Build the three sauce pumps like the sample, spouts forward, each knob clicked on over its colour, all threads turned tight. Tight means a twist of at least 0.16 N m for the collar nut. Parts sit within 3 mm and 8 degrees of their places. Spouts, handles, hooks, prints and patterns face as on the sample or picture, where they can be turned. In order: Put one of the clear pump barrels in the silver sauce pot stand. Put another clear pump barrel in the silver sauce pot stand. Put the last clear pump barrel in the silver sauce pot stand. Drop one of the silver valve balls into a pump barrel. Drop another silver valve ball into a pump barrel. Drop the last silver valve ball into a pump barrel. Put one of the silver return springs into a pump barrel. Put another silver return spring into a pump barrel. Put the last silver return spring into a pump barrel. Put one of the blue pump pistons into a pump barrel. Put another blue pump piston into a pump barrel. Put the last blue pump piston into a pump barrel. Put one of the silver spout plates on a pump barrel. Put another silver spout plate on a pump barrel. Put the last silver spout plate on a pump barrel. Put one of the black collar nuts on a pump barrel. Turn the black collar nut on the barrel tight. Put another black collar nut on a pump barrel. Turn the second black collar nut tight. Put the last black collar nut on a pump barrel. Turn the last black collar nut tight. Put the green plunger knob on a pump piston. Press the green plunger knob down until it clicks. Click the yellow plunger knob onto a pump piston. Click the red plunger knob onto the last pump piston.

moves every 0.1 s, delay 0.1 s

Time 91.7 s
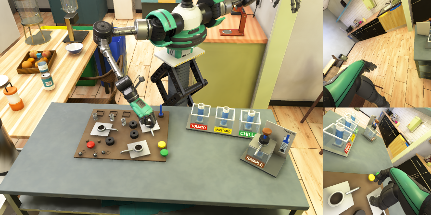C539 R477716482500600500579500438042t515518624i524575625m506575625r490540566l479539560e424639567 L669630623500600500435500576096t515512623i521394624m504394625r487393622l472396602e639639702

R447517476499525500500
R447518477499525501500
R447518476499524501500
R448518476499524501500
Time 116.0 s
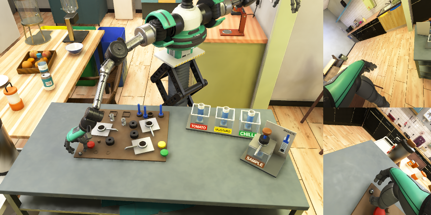C539 R400735459500600501401500489040t515519625i524574625m506574625r490540566l479538559e443652538 L669630623500600500435500576096t515512623i521394624m504394625r487393622l472396602e639640702

hold
hold
R501504501t500504499i499497500m500497500
R501509501500500499500t500507499i499495500m500495500
R501512501t500506500i500495500
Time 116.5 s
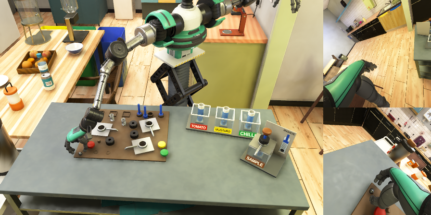C539 R400736459500600501401500489037t515521624i524573625m506573625r490540566l479538559e444652538 L669630623500600500435500576096t515512623i521394624m504394625r487393622l472396602e639640702

R500511500t500504500i500495500m500495500
R500509500t500503500i500495500m500495500
R500506500t500504500i500495500m500495500
Rt500504500i500495500m500495500
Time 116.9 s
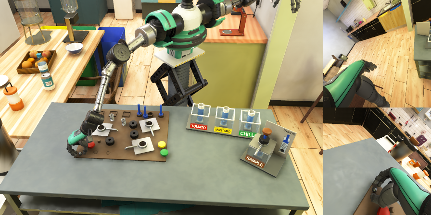C539 R400740459501600501401501489025t515527624i524566625m506566625r490540566l479538559e446654536 L669630623500600500435500576096t515512623i521394624m504394625r487393622l472396602e639640702

Rt500504500i500495500m500495500
Rt500504500i500495500m500495500
Rt500504500i500495500m500495500
Rt500504500i500494500m500495500
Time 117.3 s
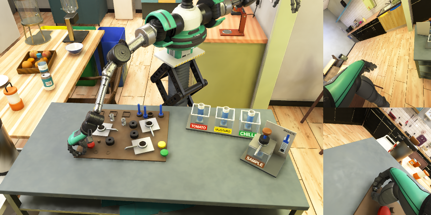C539 R400740459501600501401501489014t515531624i524561626m506560625r490540566l479538559e446654536 L669630623500600500435500576096t515512623i521394624m504394625r487393622l472396602e639640702

Rt500499500i500499500m500497500
Rt500505499i499497499m500498499l500501500
Rt501511497i499496498m500497498r500500497l500501498
Rt501515495i499494497m500496497l501500497
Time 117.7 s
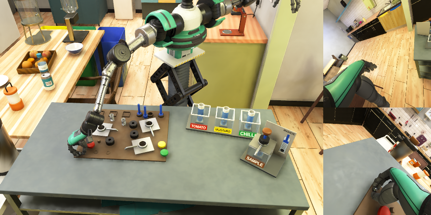C539 R400740459501600501401501489012t515531625i524559626m506558626r490540566l479539559e446654536 L669630623500600500435500576096t515512623i521394624m504394625r487393622l472396602e639640702

Ri499494498r500500497l501501497
R500496500t501514496i499492498m500494498r500500497l501501497
R500490500m500493498r500500497
R506482502500499500500t501512496r500500497l500500498
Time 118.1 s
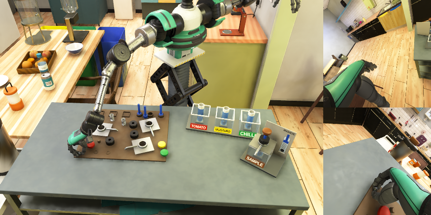C539 R400739459501600501401501489010t515533624i524559626m506559625r490540562l479540555e446654536 L669630623500600500435500576096t515512623i521394624m504394625r487393622l472396602e639640702

R516473504500498500500
R530469506500496499500t501513496m499493497r500501497l500500498
R543469508500495499500
R552473510500494500500
